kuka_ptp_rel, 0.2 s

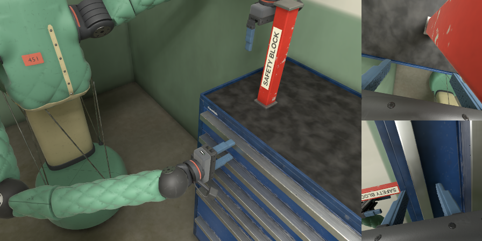R joints 58 7 -60 78 122 -36 24, 836 328 185, 0 100 -1, 0 -1 -100, 52. L joints 143 69 -127 98 108 -100 25, 690 568 417, 0 0 -100, 0 -100 0, 110. Torso joints 548. Camera 1261 -144 848, -62 43 -66, 57 82 0

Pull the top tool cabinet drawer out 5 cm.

R: PTP_REL {A1 0.31, A2 -1.65, A3 -0.10, A4 -1.40, A5 -0.56, A6 0.25, A7 0.06}
